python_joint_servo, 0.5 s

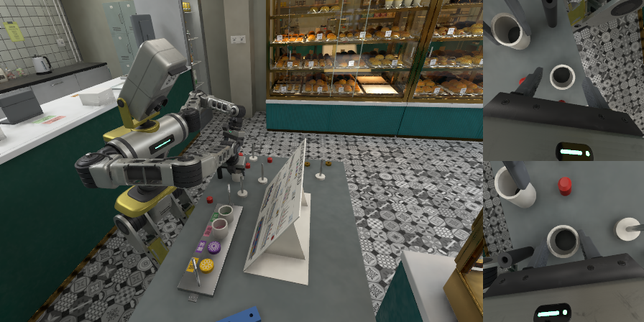R joints 91 -20 -104 84 -87 47 -1, 251 270 886, -12 46 -88, 97 26 0, 54. L joints 89 127 -93 139 -72 88 -94, 154 363 927, -9 -33 -94, -97 26 0, 77. Torso joints 383. Base. Camera 783 -521 1529, -46 72 -52, 86 51 -6
right.servo_j([1.589, -0.345, -1.810, 1.473, -1.518, 0.827, -0.023])
right.gripper.move(0.054)
left.servo_j([1.545, 2.218, -1.620, 2.424, -1.263, 1.534, -1.645])
left.gripper.move(0.077)
torso.move(0.383)
base.move(0.000, 0.000, 0.000)

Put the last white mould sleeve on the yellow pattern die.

right.servo_j([1.650, -0.297, -1.743, 1.530, -1.475, 0.878, -0.022])
right.gripper.move(0.040)
left.servo_j([1.545, 2.218, -1.619, 2.425, -1.263, 1.534, -1.645])
